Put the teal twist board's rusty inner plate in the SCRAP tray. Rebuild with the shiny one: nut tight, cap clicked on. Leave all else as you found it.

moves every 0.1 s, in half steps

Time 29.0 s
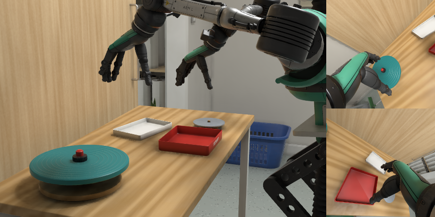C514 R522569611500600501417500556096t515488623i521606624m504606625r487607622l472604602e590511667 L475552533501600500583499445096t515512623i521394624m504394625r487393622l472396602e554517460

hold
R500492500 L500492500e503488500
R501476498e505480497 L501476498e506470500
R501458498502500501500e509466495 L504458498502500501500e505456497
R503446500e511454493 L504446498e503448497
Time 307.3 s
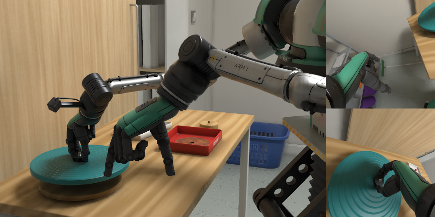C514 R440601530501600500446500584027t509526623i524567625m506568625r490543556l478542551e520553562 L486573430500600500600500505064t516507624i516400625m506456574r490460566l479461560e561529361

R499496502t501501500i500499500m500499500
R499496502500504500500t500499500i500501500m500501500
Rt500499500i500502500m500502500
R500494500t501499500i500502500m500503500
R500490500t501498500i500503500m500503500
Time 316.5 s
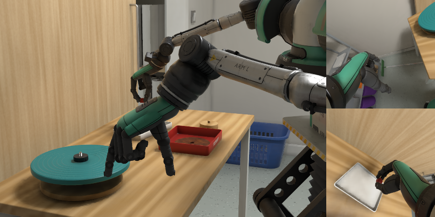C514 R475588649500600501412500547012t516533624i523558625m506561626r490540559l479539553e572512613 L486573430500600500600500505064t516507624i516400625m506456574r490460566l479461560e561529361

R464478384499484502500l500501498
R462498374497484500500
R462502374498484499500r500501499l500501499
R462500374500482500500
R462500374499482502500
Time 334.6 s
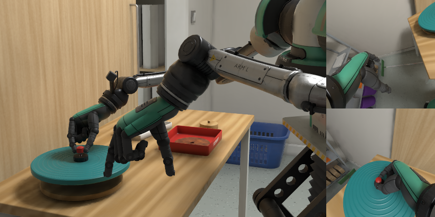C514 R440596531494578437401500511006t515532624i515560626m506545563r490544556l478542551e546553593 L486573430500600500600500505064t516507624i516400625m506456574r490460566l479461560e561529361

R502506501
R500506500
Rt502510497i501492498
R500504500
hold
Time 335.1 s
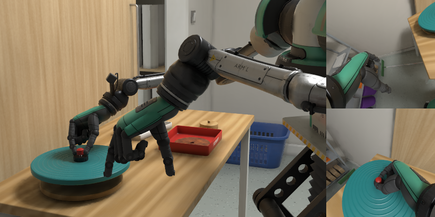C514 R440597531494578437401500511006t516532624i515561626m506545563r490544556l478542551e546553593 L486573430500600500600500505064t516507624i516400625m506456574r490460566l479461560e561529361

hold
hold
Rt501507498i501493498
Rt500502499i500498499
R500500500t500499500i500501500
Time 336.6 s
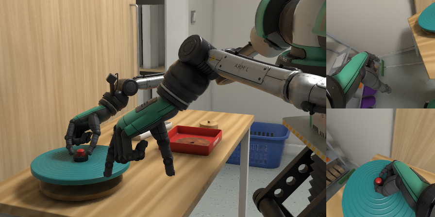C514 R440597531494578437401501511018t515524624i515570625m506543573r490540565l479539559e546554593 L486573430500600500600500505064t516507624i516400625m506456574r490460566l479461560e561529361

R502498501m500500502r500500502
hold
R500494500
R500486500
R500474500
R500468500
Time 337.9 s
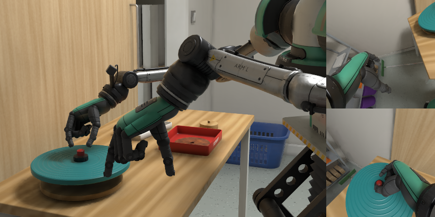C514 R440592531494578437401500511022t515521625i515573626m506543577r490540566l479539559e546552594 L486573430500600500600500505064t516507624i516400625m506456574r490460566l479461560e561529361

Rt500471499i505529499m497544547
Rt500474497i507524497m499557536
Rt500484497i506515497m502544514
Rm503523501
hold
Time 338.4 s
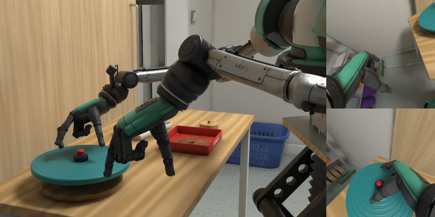C514 R440592531494578437401500511096t515488623i523606624m506603626r490540566l479539559e546552594 L486573430500600500600500505064t516507624i516400625m506456574r490460566l479461560e561529361

hold
R500498500503498500500t500504501i500495501m500496500
R500498500506498500500
R500498500508498499500t500505501i500495501m500495500
R500498497510498501500t500506500i500494500m500496500
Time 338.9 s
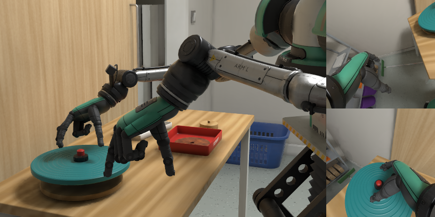C514 R440592531495580440400500510094t515493624i523601625m506602625r490540566l479539559e545551594 L486573430500600500600500505064t516507624i516400625m506456574r490460566l479461560e561529361

R500498497513498500500t500506500m500495500
R500498497513496500500t500505500i500496500m500495500
R500498497513496500500t500506500i500495500m500495500
R501500498514496499500t500506500m500495500
R501500498514496499500t500505500i500496500m500495500
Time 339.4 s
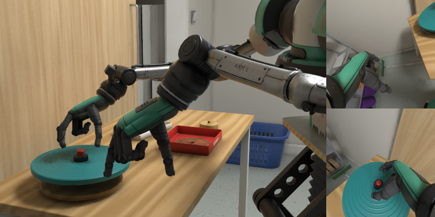C514 R441592531496586449400500507075t515502624i523591625m506594625r490540566l479539559e543551593 L486573430500600500600500505064t516507624i516400625m506456574r490460566l479461560e561529361

R498498499513496500500t500505500i500496500m500495500
R500498497513498500500t500505500i500496500m500495500
R500498497513498500500t500505500i500496500m500495500
R501498496513496500500t500505500i500496500m500495500
R500498497513496500500t500505500i500495500m500495500
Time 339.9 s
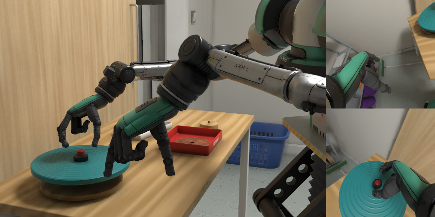C514 R440592531497591459400499504061t515510624i523585625m506586625r490540566l479539559e541550592 L486573430500600500600500505064t516507624i516400625m506456574r490460566l479461560e561529361

R500500497514496499500t500504500i500495500m500495500
R500498497514496499500t500504500i500495500m500495500
R500498497513496500500t500504500i500495500m500495500
R501500498513498500500t500504500i500495500m500495500
R501500498513498500500t500504500i500495500m500495500
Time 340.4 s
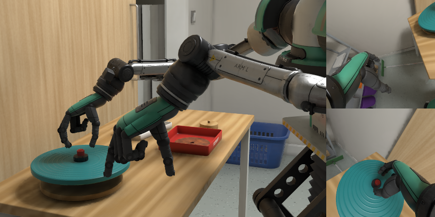C514 R441592531499595470400499501046t515516624i523577626m506577625r490540566l479539559e538550590 L486573430500600500600500505064t516507624i516400625m506456574r490460566l479461560e561529361

R500498497513496500500t500504500i500495500m500495500
R500498497513496500500t500504500i500495500m500495500
R500500497513496497500t500504500i500495500m500495500
R500500497513498500500t500504500i500495500m500495500
R500500497513498500500t500504500i500495500m500495500
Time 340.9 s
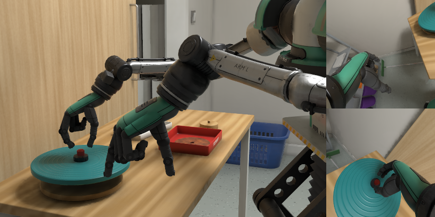C514 R440592530500598481400499498032t515522624i523569626m506569626r490540566l479539559e536549589 L486573430500600500600500505064t516507624i516400625m506456574r490460566l479461560e561529361

R503500497513496500500t500504500i500495500m500495500
R501498498514496499500t500504500i500495500m500495500
R500498497513496500500t500504500i500494500m500495500
R500498497513496500500t500505500i500494500m500494500
R501500496511496499500t500505500i500494500m500494500
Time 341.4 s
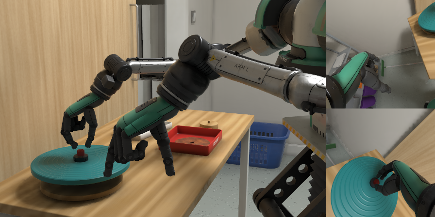C514 R441592530500600492400499495017t515528624i523560626m506561626r490540566l479539559e534549587 L486573430500600500600500505064t516507624i516400625m506456574r490460566l479461560e561529361

R500500497511498499500t500505500i500494500m500494500
R500500497510498501500t499505500i500494500m500494500
R501500498508498499500t499505500i500494500m500494500
Rt500505500m500495500
Rt500505500i500497499
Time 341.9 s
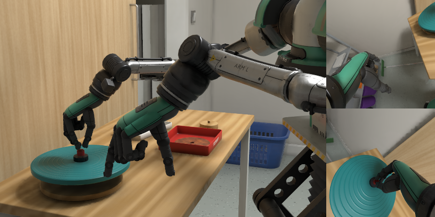C514 R441592530501600500400501493001t515536625i524552626m506552626r490540566l479539559e532549585 L486573430500600500600500505064t516507624i516400625m506456574r490460566l479461560e561529361

Rt500505500
Rt500505500
Rt501505498i500498499m500498498
Rt502516493i498492497m499492495r500500498l500500498
Rt502519491i497490496m499490494r500500497l501500497
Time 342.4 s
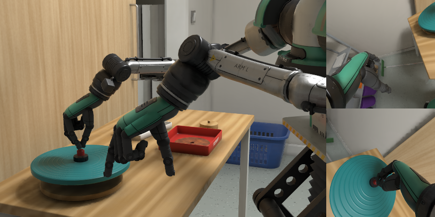C514 R441592530501600500400501493000t515543623i524550625m506549624r490540565l479539558e532549585 L486573430500600500600500505064t516507624i516400625m506456574r490460566l479461560e561529361

Rt501509497i498495498m500495498l501501497
Rt500501500i499499500m501500500r500500497l501501497
R499500502t500501500i500499500r500500497e499492502
R496502502t500502499m499500499l500500498
R496504502i500498499m499499500r499501498l499501499
R500506500
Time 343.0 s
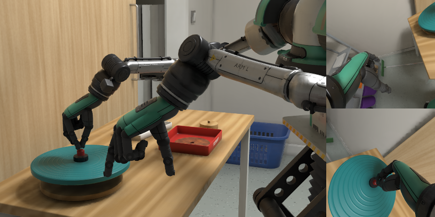C514 R440593530501600500400501493000t515541624i524550626m506550625r490540560l479540554e531548585 L486573430500600500600500505064t516507624i516400625m506456574r490460566l479461560e561529361

R501506498r500501500l500500501
R500504500m500499499
R501506498
R503508500
R503510500t501506498i499495498m500496499r500500501
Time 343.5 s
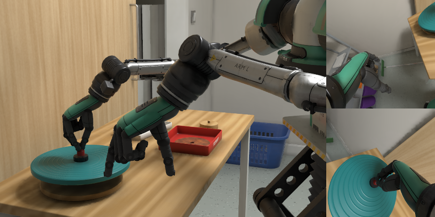C514 R440593530500600500400500493000t515541624i524550625m506549624r490541560l478540555e532548585 L486573430500600500600500505064t516507624i516400625m506456574r490460566l479461560e561529361

R502512501l500500501
R500514500i499496499r500500502
R500516500l501499501
R503518500
R503522500
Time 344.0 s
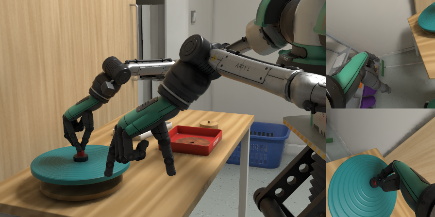C514 R440594530500600500400500493000t515541624i524548625m506547624r491541562l479539556e532548585 L486573430500600500600500505064t516507624i516400625m506456574r490460566l479461560e561529361

hold
Rl500500501
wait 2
R502516501
R503508500
R503502500t500502499i500501500m500503501r499499501
R503498500t500494500i500510501m501512501r499500502l500500502
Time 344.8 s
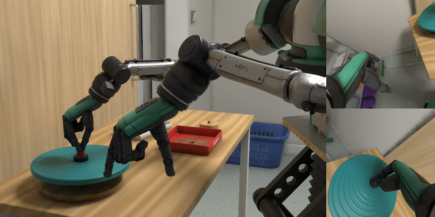C514 R440594530501600500400501493000t515541624i524550625m506548624r490541563l479539557e532548585 L486573430500600500600500505064t516507624i516400625m506456574r490460566l479461560e561529361

R503496500t500488501i500511500m501517502r500499503
Rt500488501i500515501m500516501r500500502l500500502
Ri500510500r500500502
R500500500m500503500r500500501
R500506500
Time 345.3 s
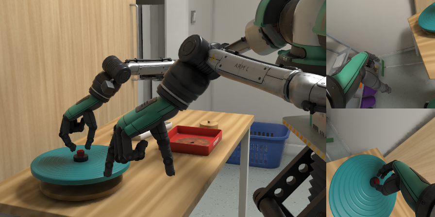C514 R441593530501600500400501493023t515528624i524566626m506566625r490540566l478539560e532548585 L486573430500600500600500505064t516507624i516400625m506456574r490460566l479461560e561529361

R502512501
R502516501
R500516500t500503500i500496500m500497500
R500512500t500505500i500494500m500495500
R500508500i500494500m500495500
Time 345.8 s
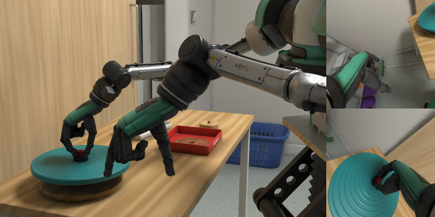C514 R441597530501600500400501493016t516531624i524562626m506562625r490540566l478539560e532549585 L486573430500600500600500505064t516507624i516400625m506456574r490460566l479461560e561529361

Rt499504500i500494500m500495500
Rt499499500i499499500m500497500
Rt500506498i499497499m500498499r500500499
Rt501512497i499495498m500496498r500500497l501500497
Rt502515495i499492497m499494497
R500498500r500500497
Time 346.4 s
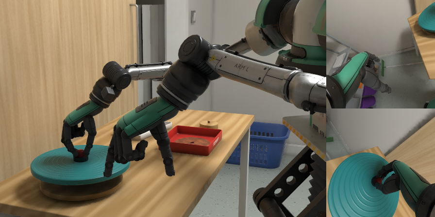C514 R441597530501600500400501493012t515533624i524560626m506560625r490540564l479539557e532549585 L486573430500600500600500505064t516507624i516400625m506456574r490460566l479461560e561529361

R500494500t501515495i498492497m500493497r500500497l501500498
R500492500t501514496r500500497l501500498
Rr500500497l500500498
R500492500r500500497l500500498
hold
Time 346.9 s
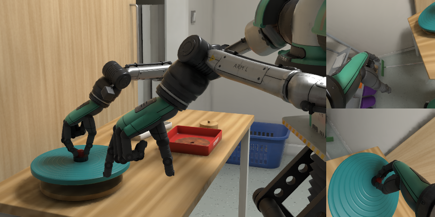C514 R441597530501600500400501493012t516533624i524560626m507560625r490540559l479539554e532549585 L486573430500600500600500505064t516507624i516400625m506456574r490460566l479461560e561529361

Rm499493497r500501498l500501498
Rt501511497i499493498m499495498
R500496500t500504499i500498499m500498499r499500500l501500500
Rt500499500i500501500m501501500r500499501l500499501
Rt500499500i500502500m501502500
R500494500t500499500i499502500m500502500
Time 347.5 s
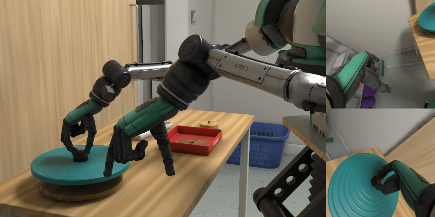C514 R441596530500600500400500493017t515530625i524562626m507562625r490540559l478539553e532549585 L486573430500600500600500505064t516507624i516400625m506456574r490460566l479461560e561529361

R502488501t500498500i500502500m500503500
R502480501t500495500i500506500m500505500r500500501l501500501
R512468505t500490500i500511500m500510500r500500503l501499502
R525460511t500491500i500510500m500509500r500500504l501499503
R556450529500502500500l500501504
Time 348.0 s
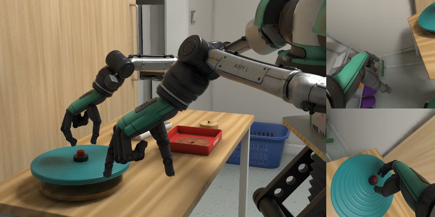C514 R444589532500600500400500493037t515521625i524573626m507573625r490540562l479538556e533547587 L486573430500600500600500505064t516507624i516400625m506456574r490460566l479461560e561529361

R585448545r500500502l500501503
R603446555500502500500m499501500r500500502l500500503e577446580
R610450556r500500502e585434576
R610452556500502497500l500500501e591416572
R604454553r500501501
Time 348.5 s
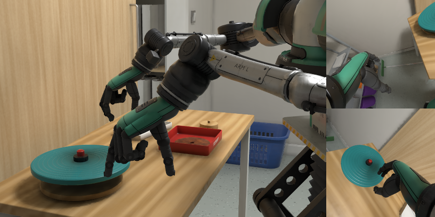C514 R470576545499600500400499495040t515519625i524574626m506574625r490540565l479539560e553533606 L486573431500600500600500505064t516507624i516400625m506456574r490460566l479461560e561529361

R583462544500502497500
R559474529
R531486513
R510496506
hold
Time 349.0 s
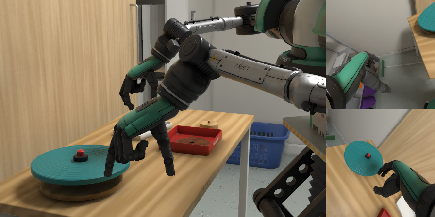C514 R480571550500600500400500495040t515519625i524574626m506574625r491540566l479539560e566519612 L486573430500600500600500505064t516507624i516400625m506456574r490460566l479461560e561529361

hold
hold
hold
hold
R500498500
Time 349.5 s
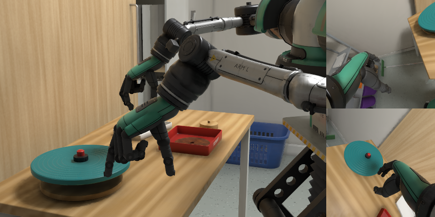C514 R480572551500600500400500495040t515519625i524574626m506574625r491540566l479539560e566519612 L486573430500600500600500505064t516507624i516400625m506456574r490460566l479461560e561529361

hold
hold
hold
hold
hold
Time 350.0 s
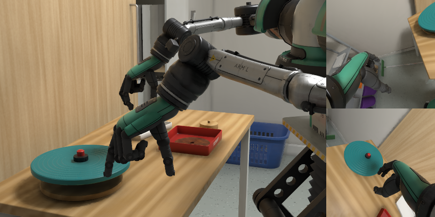C514 R480571551500600500400500495040t515519625i524574626m506574625r491540566l479539560e566519612 L486573430500600500600500505064t516507624i516400625m506456574r490460566l479461560e561529361

done
